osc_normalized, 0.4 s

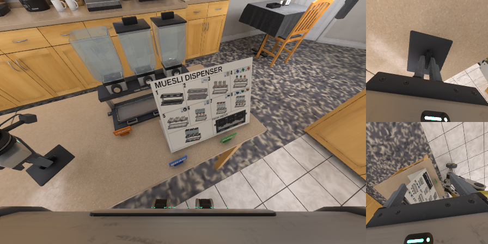R 460 -420 1201, 0 0 -100, -98 -21 0, 110. L 242 460 884, 1 0 -100, -50 -87 0, 12. Base. Head 0 54. Camera 113 0 1291, 58 0 -81, 0 -100 0

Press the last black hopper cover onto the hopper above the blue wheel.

[0.000, 0.000, 0.000, 0.000, 0.000, 0.000, -0.99, 0.030, -0.047, 0.526, 0.004, 0.005, -0.080, 1.00, 0.000, 0.000, 0.000, 0.000, 0.000]
